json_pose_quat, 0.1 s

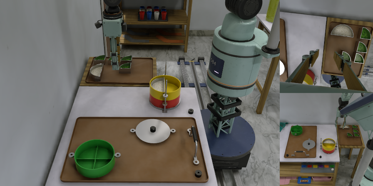R 712 -71 140, -2 2 -100, -43 -90 -1, 70. Base. Camera 1088 1148 867, -31 -75 -59, -92 38 0
{"arm": {"position": [0.712, -0.071, 0.140], "rotation": [0.007, -0.975, 0.221, 0.009], "gripper": 0.070}, "base": [0.000, 0.000, 0.000]}

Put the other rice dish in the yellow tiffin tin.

{"arm": {"position": [0.739, -0.122, 0.128], "rotation": [-0.001, -0.975, 0.222, 0.002]}}
